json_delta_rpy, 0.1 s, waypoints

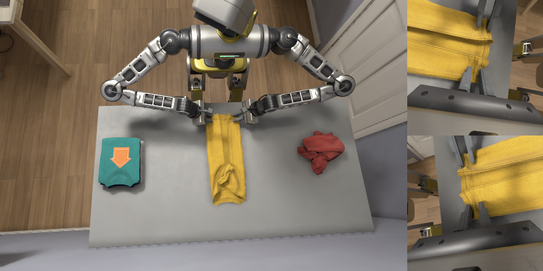R 263 -64 820, -1 58 -82, 100 0 -1, 17. L 263 62 819, 0 -58 -82, -100 0 0, 17. Base. Camera 638 -154 1902, -26 5 -96, 5 100 4

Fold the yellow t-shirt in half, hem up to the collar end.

{"right": {"position": {"x": 4.0, "y": -0.2, "z": -2.0}, "rotation": {"roll": -0.3, "pitch": -0.3, "yaw": 0.2}, "grip": 0.10}, "left": {"position": {"x": 4.0, "y": -0.2, "z": -2.0}, "rotation": {"roll": 0.2, "pitch": -0.6, "yaw": 0.3}, "grip": 0.10}, "base": {"forward": 0.5, "left": -0.1, "turn_left": 0.0}}
